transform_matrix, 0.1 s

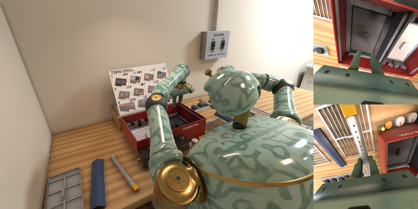R 485 -273 181, 21 0 -98, 0 100 0, 19. L 598 -83 196, 18 -1 -98, -1 100 -1, 28. Base. Camera -125 395 606, 82 -39 -43, -45 -89 -4
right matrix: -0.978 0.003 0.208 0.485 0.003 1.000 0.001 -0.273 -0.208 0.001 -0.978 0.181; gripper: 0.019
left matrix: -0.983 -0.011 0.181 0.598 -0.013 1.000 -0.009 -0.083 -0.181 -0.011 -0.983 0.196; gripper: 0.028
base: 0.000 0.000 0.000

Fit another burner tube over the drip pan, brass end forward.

right matrix: -0.978 0.003 0.208 0.485 0.003 1.000 0.000 -0.272 -0.208 0.001 -0.978 0.182; gripper: 0.000
left matrix: -0.987 -0.029 0.156 0.587 -0.031 0.999 -0.009 -0.037 -0.156 -0.013 -0.988 0.227; gripper: 0.044
